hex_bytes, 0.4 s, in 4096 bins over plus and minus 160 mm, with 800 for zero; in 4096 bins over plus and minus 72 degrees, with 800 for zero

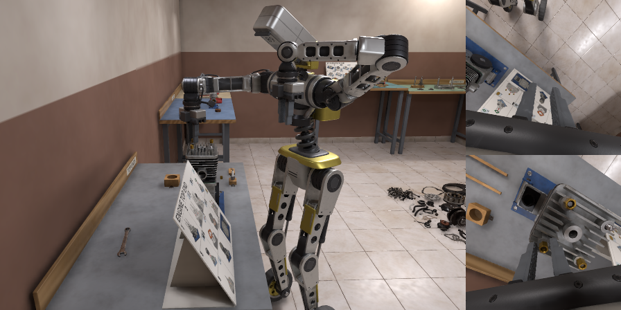R -156 381 1344, 0 100 0, 69 0 -72, 22. L 167 250 1107, 0 100 0, 50 0 -87, 24. Base. Camera 1431, 0 32 95, 100 0 0

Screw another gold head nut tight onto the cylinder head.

8048018037FF8007F1FFC800800800800800800C89800800800
